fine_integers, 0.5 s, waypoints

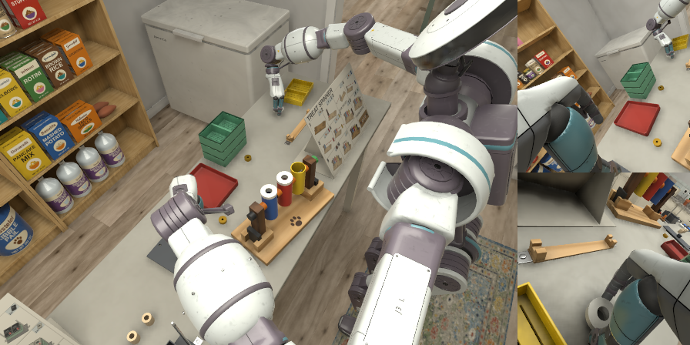R 755 -390 823, 0 -1 -100, -55 84 -1, 31, tips 21 21 153, 22 90 155, 9 55 93. L 538 429 1153, 15 -15 -98, -77 61 -21, 46, tips 21 -12 153, 21 -103 154, 9 -54 93. Base. Camera 73 762 1907, 38 -53 -76, -85 -53 -6
75506,-38997,82328,8978,-30100,109,3071,2115,2106,15327,2222,8983,15527,857,5451,9328,53816,42905,115346,-13253,27500,-3091,4576,2142,-1242,15297,2147,-10289,15429,875,-5428,9280,0,0,0

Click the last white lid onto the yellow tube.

73252,-35490,89331,9382,-29682,-164,1332,2333,4515,14879,2527,6816,14933,864,5382,8559,53817,42906,115347,-13253,27500,-3091,4620,2156,-1201,15297,2164,-10354,15426,875,-5450,9260,-4,-6,-2
